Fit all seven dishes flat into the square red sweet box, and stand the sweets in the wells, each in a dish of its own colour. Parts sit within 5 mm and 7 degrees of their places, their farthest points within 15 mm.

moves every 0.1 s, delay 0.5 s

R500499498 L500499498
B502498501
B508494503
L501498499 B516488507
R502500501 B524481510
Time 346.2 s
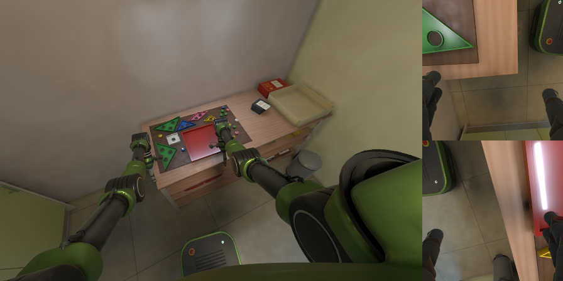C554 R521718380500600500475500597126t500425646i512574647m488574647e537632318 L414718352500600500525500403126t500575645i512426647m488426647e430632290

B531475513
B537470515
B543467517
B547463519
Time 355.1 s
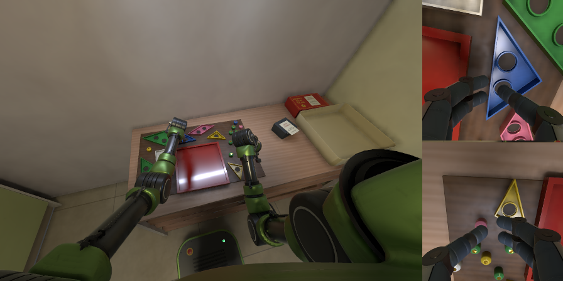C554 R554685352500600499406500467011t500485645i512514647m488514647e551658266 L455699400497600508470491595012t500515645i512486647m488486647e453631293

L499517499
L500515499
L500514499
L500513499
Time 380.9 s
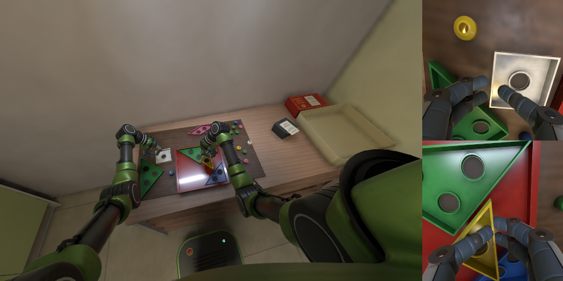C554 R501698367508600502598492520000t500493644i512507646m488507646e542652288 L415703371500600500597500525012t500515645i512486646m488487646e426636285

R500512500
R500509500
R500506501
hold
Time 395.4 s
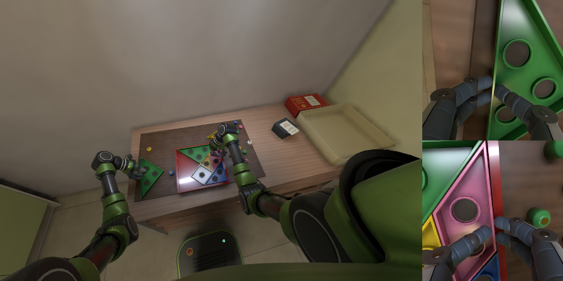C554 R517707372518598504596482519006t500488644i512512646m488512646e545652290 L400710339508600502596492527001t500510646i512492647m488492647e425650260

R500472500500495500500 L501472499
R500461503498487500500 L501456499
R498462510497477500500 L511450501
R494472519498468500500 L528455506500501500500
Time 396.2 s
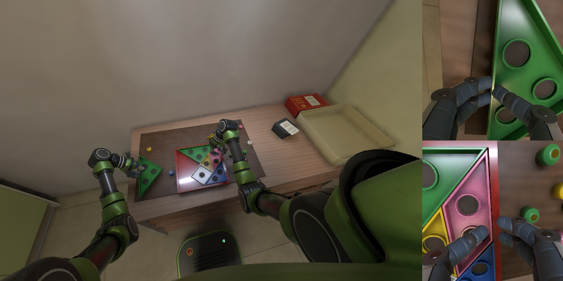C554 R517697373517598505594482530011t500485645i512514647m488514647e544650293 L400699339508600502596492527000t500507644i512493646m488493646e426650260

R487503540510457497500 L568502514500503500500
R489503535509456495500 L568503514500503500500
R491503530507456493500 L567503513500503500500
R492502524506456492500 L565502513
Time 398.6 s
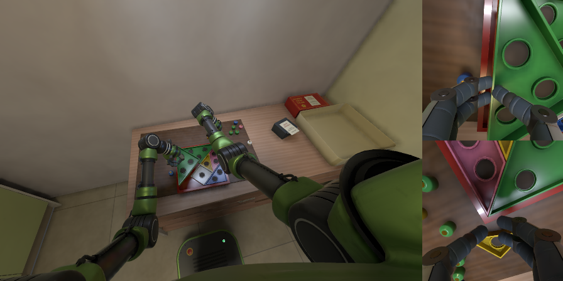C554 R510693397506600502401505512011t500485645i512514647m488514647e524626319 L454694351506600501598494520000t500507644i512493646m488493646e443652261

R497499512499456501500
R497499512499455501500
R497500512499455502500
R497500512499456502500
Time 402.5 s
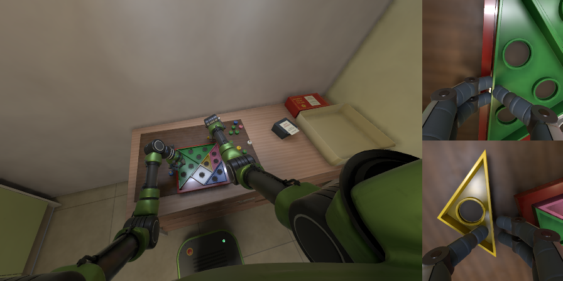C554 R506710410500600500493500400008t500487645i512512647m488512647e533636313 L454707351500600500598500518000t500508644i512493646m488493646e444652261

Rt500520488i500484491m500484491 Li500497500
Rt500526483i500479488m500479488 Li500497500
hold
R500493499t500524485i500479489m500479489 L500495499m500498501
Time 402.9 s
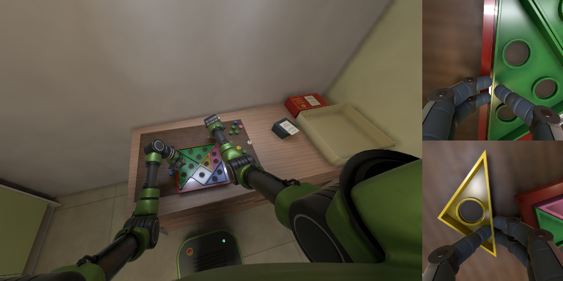C554 R506710410500600500493500400000t500491646i512508647m488508647e533636313 L454707351500600501598500518004t500511645i512490646m488491646e444652261

R500483499 L500486499i500498501
R498470494 L499472500500499500500i500499501
R494457484500499500500 L498456501t500502501
R488457468499497500500 L489451507500492500500
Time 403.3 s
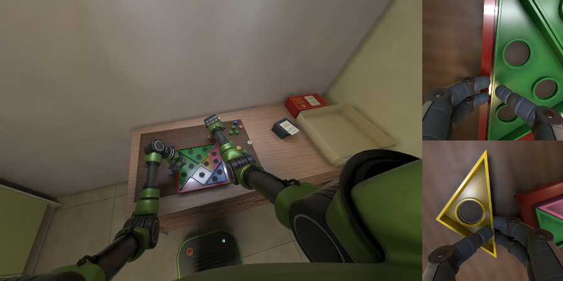C554 R506710410500600500493500400000t500493644i512507646m488507646e533636312 L454707351500600501598500518007t500512644i512488645m488488645e444652261

R481469450499496499500 L474456517500483500500t500503501
R476484436498495499500 L459470527500473500500
R473495429498494499500 L449483535500466500500
R472499427497494500500 L444493538499463500500
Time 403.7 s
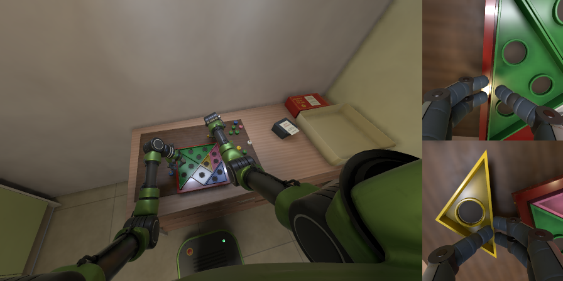C554 R506704410500600500493500400000t500493644i512507646m488507646e534637311 L454702351500600501598500519008t500512644i512486646m488487646e444652261

R472501427497494500500 L442497539500462500500
R472502427497494500500 L443498540500462500500
R472503426497493500500 L443499539501461500500
R472503426497493500500 L443499539501461501500
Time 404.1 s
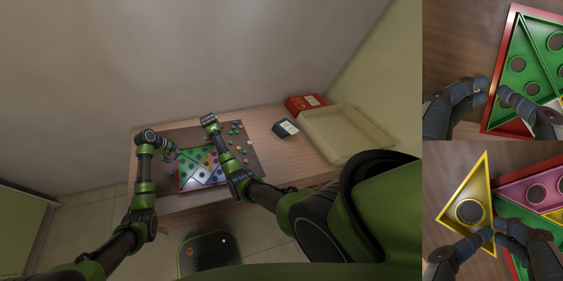C554 R500695395501600499497499400000t500493644i512507646m488507646e534644301 L445689357500600500593500537011t500515645i512486646m488487646e442651265

R472502426498493500500 L444499538501462501500
R472502427498494500500 L451499534500467501500
R472502427497494500500 L461499527500474501500
R472502428497494500500 L475499518501482501500
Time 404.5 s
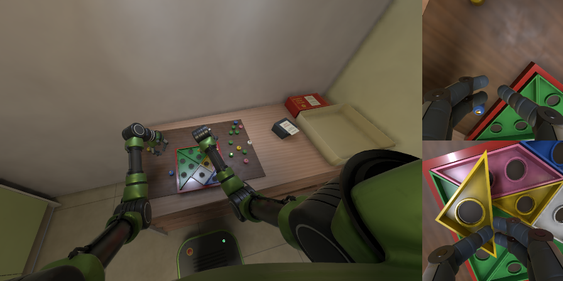C554 R490696369501600496505496400000t500493644i512507646m488507646e536653282 L426688371501600499567500574011t500515645i512486646m488487646e435645275

R473502428497494500500 L486499509
R476501435498494500500
R481501448498495500500t500523486i500478488 L499499500
R487501464
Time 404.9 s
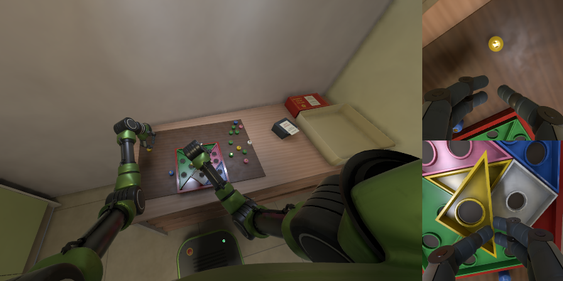C554 R481696347501600495512495401000t500493644i512507646m488507646e540657270 L409688382501600499535500594011t500515645i512486646m488487646e429637284

hold
hold
R500499497
hold
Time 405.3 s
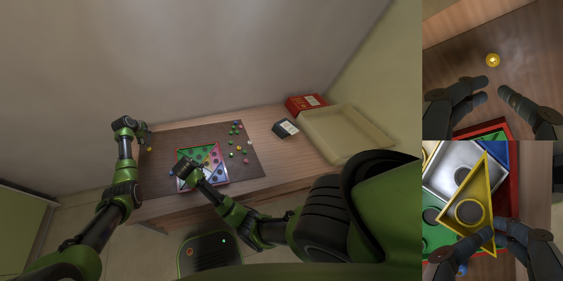C554 R473697326502600493519492402000t500493644i512507646m488507646e543658262 L406688385500600500526500596011t500515645i512486646m488487646e428636286

hold
hold
R500502499497500500500
R500505499494500499500
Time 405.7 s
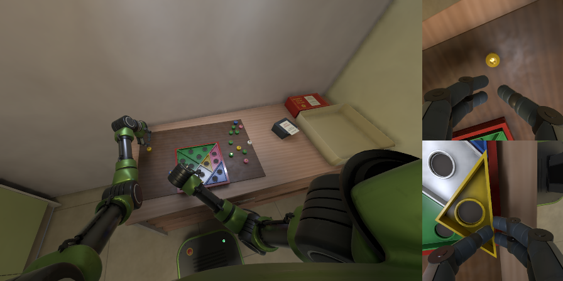C554 R471697321502600492520491402000t500493644i512507646m488507646e544658261 L406689385500600500527500596011t500515645i512486646m488487646e428636285

R499507500492499498500
R499507499492499498500
R499508499
R500510499497500499500
R501511499
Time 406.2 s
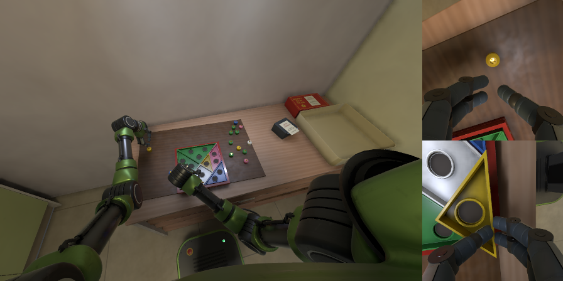C554 R471698321502599489520489403000t500493644i512507646m488507646e543658262 L406688385500600500527500596011t500515645i512486646m488487646e428636286

R501511499
R501511499
R501511499
R500510500
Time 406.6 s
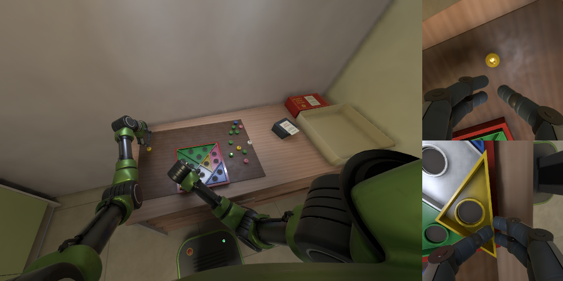C554 R471700321504598482520482404000t500493644i512507646m488507646e541658264 L406689385500600500527500596011t500515645i512486646m488487646e428636285

R501508499
R501505499
hold
hold
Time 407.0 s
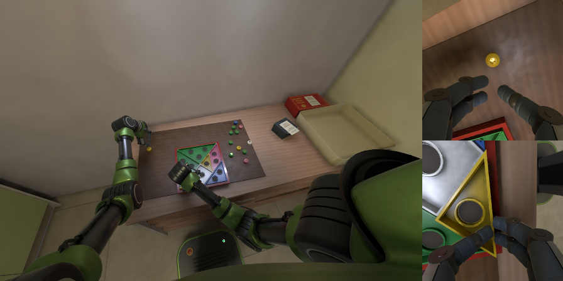C554 R470704321505598482520481404000t500493644i512507646m488507646e541658264 L406688385500600500527500596011t500515645i512486646m488487646e428636285

hold
Rt500517491i500483492m500483492 Lt500505500i500495500m500494500
Rt500506498i500494498m500494498 L501499499500501500500t500511500i500489500m500489500
Rt500499500i500501500m500501500 L501499499500502500500
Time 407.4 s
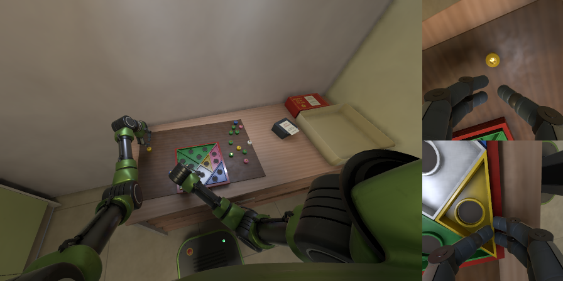C554 R471707321505598482520481404000t500493644i512507646m488507646e541658264 L406688385500600500527500596011t500515645i512486646m488487646e428636285

Rt500498500i500502500m500502500
Rt500497499i500503499m500503499 L501499499500502500500
R500498500t500497499i500503499m500504499 L500497499500502500500i500499500
R500490500m500503500 L499491500500503500500
R501478500t500498500i500503500m500503500 L497482500500503500500
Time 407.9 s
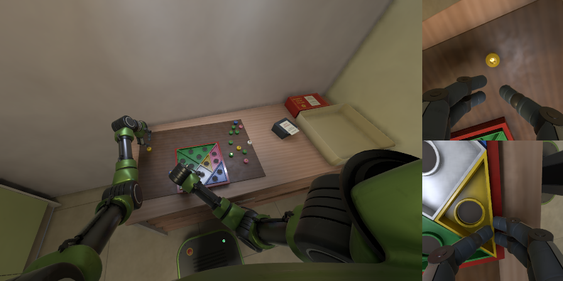C554 R471707321505598482520481404000t500493644i512507646m488507646e541658263 L406688385500600500527500596020t500519645i512482646m488482646e428636285

R502459501500502500500t500498501m500502501 L494468501500506500500
R504446503500507499500t500498502i500502501 L492455501500508500500
R509448510501518497500 L490447501500510500500
R515460518502529495500t500498500m500501500 L489444502500510500500
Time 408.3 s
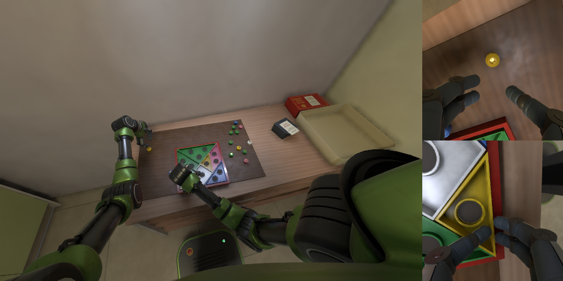C554 R471707321505598482520481404005t500489644i512511646m488511646e541658264 L406688385500600500529500596033t500526645i512476646m488476646e428636286

R520475523503538493500t500499500 L490453501500508500500
R522484526503542493500 L493464501500506500500
R522490527503543492500 L497479500
R522492528504543493500
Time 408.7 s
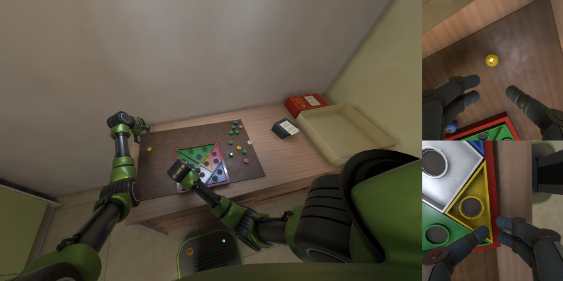C554 R471697321504598482518481403009t500487645i512513646m488513646e540657265 L404681385500600500534500594033t500526645i512476646m488476646e426634287

R519493536506543495500 L501495499
R516493545509542498500
R513492557513541501500
R512492565515540504500 L501499499
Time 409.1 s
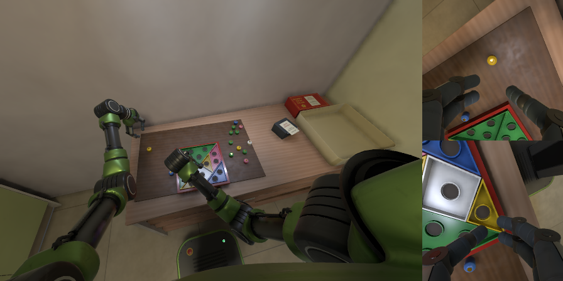C554 R477686329503598483477484404012t500485645i512514647m488514646e534655271 L401665386500600500543499590033t500526645i512476646m488476646e423629291

R512493570516540506500
R513494571516540508500
R515494569515540510500
R516494567514540512500
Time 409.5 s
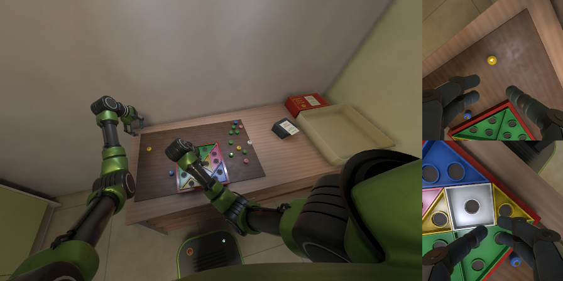C554 R482684338502599487440490421012t500485645i512514647m488514646e531653276 L400663386500600500544500590033t500526645i512476646m488476646e422628292

R516495563513540514500
R516495560511540516500
R515495554510539518500
R514495550509539519500
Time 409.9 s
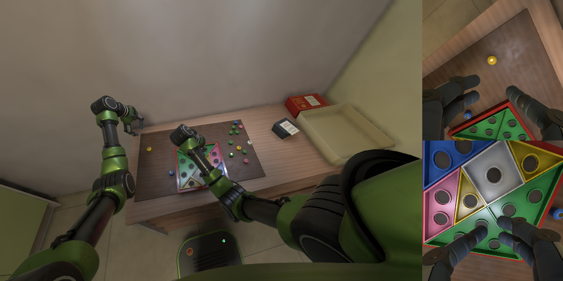C554 R485682360494600503412496453012t500485645i512514647m488514646e527649286 L400663386500600500544500590033t500526645i512476646m488476646e423628291

R513495545507539520500
R513495541506539520500
R513494536504539520500
R514494532502539520500
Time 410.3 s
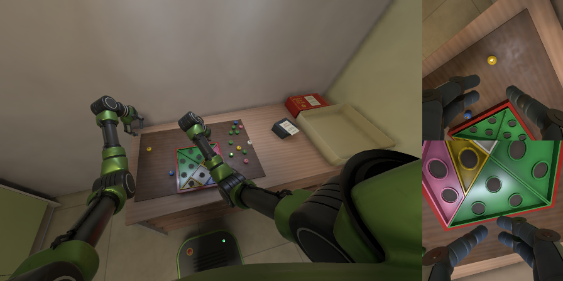C554 R490681383485596524401484499012t500485645i512514647m488514646e526643299 L400663386500600500544500590033t500526645i512476646m488476646e423628291

R515494528500540519500
R515494525499540519500
R516494522497540518500
R517494519496540518500
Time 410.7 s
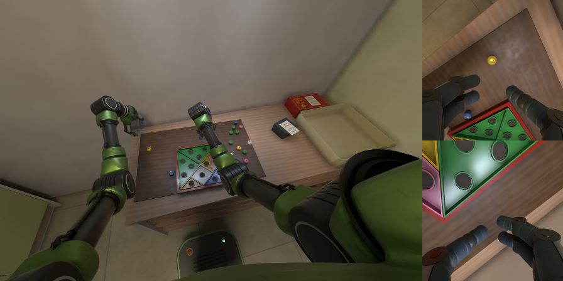C554 R493680398478589539415463537012t500485645i512514647m488514646e529638307 L400663386500600500544500590033t500526645i512476646m488476646e422628291

R519495515493540518500
R520494512492540517500
R522495508490540516500
R522494506488540515500
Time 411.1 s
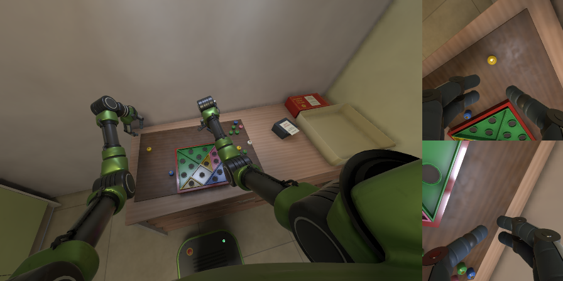C554 R497678408479585549447448567012t500485645i512514647m488514646e532635313 L400663386500600500544500590033t500526645i512476646m488476646e422628291

R524493503486540514500
R525493501485539513500
R527492498484539512500
R530491496483539511500
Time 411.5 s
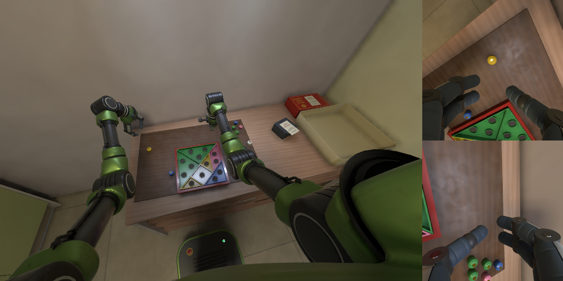C554 R503676413485585551491448585012t500485645i512514647m488514646e535632318 L400663386500600500544500590033t500526645i512476646m488476646e422628291

R532490493481539510500
R534489491480538509500
R536488489479538507500
R535487488480536505500
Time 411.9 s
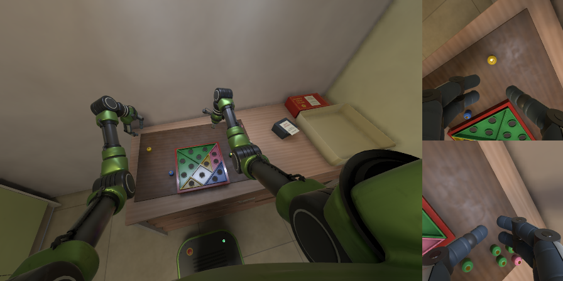C554 R509675414492589544530460586012t500485645i512514647m488514646e539630321 L400663386500600500544500590033t500526645i512476646m488476646e422628291

R526490490485527503500
R515494493
hold
hold
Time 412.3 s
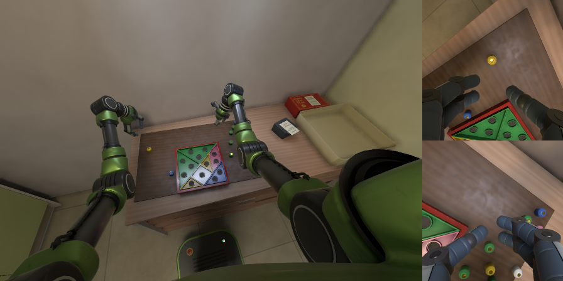C554 R521672412497597526572484568012t500485645i512514647m488514646e546627324 L400663386500600500544500590033t500526645i512476646m488476646e422629291

hold
hold
hold
R512495493493512500500
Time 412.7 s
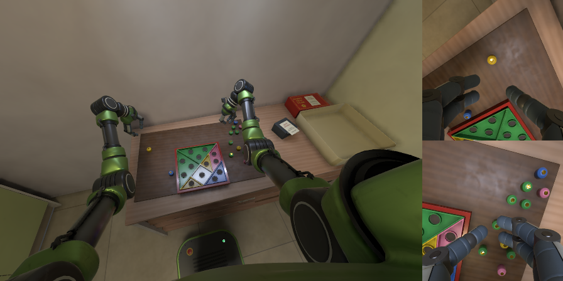C554 R528670409499599511588496547012t500485645i512514647m488514646e550626325 L400663386500600500544500590033t500526645i512476646m488476646e422629291

R524491490488524499500
R531489495487535500500
R530490504491540500500
R526491515496542500500
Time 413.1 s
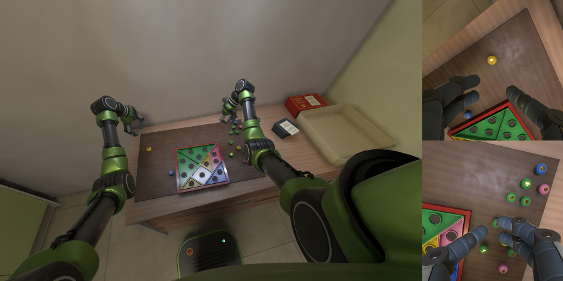C554 R529670409499599511589496546012t500485645i512514647m488514646e550626325 L400663386500600500544500590033t500526645i512476646m488476646e422628291

R524491521499543499500
R522491525501543499500
R521492526502544499500
R521492526502543500500
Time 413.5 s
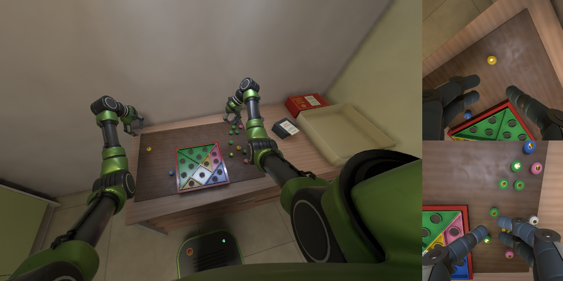C554 R536667408501600499598500518012t500485645i512514647m488514646e554626326 L400663386500600500544500590033t500526645i512476646m488476646e422628291

R520492524503542500500
R517493520502535500500
R513495515502527500500
R508497509501516500500
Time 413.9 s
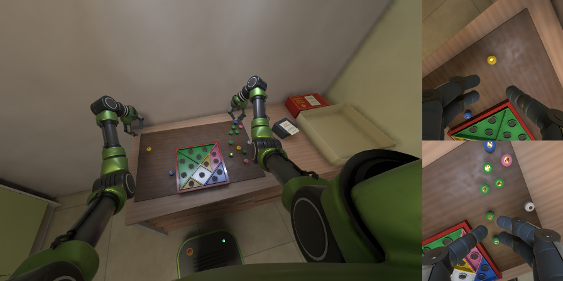C554 R543665415501600497596499471012t500485645i512514647m488514646e557625326 L400663386500600500544500590033t500526645i512476646m488476646e422628291

hold
hold
hold
hold
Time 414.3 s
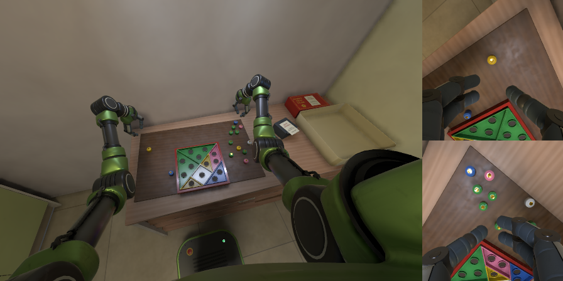C554 R549663423500600499576500436012t500485645i512514647m488514646e558625327 L400663386500600500544500590033t500526645i512476646m488476646e422628291

hold
hold
R499499498
L499499498
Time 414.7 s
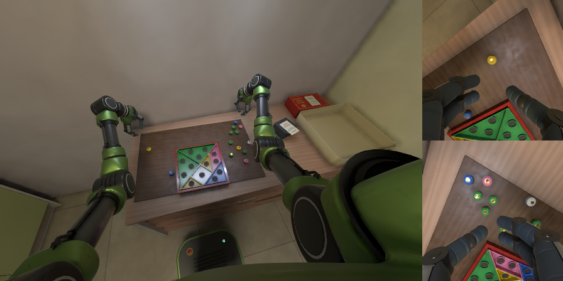C554 R550663424500600499572500430012t500485645i512514647m488514646e558624327 L400663386500600500544500590033t500526645i512476646m488476646e422629291

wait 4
R500500498 L500501499
R500504498e499505502 L500505499e500504503
R500512498e499512502 L500512498e500511503
R500520498e499520502 L500520498e500519502
R500528499e499524501 L500528499e500524502
R500533499e499527501 L500533499e500527501
